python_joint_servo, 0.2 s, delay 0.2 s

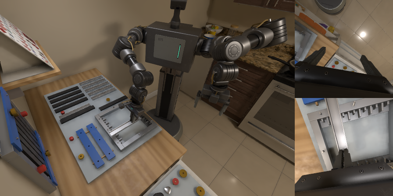R joints 99 -9 -118 61 -72 12 5, 617 -26 939, 14 -12 -98, -43 -90 5, 4. L joints 133 38 -131 102 -72 30 147, 517 345 1119, 0 0 -100, 0 100 0, 110. Torso joints 757. Base. Camera 1106 262 1621, -69 -28 -66, -41 91 4
right.servo_j([1.724, -0.155, -2.053, 1.059, -1.259, 0.207, 0.095])
right.gripper.move(0.004)
left.servo_j([2.323, 0.663, -2.282, 1.780, -1.260, 0.517, 2.560])
left.gripper.move(0.110)
torso.move(0.757)
base.move(0.000, 0.000, 0.000)

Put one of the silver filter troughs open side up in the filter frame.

right.servo_j([1.657, -0.329, -2.093, 0.856, -1.259, 0.250, 0.078])
right.gripper.move(0.009)
left.servo_j([2.322, 0.660, -2.280, 1.780, -1.260, 0.518, 2.562])
